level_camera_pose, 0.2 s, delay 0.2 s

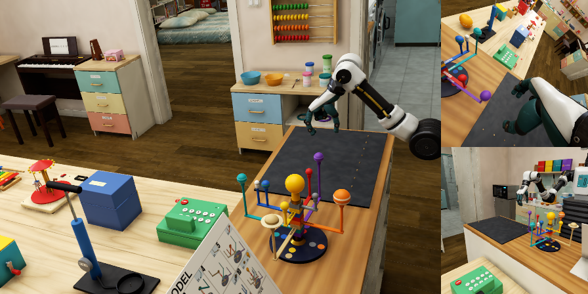R 264 624 1224, 12 99 -12, -89 16 42, 60, tips 15 9 124, 24 84 125, 6 84 126, -10 40 66, -21 40 59. Base. Camera 894, -6 46 88, 99 13 0
R566656556512599488411516542060t500500500i500500500m500500500r500500500l500500500 B500500500

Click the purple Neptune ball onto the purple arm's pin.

R570657563512599488411516542061r500500499
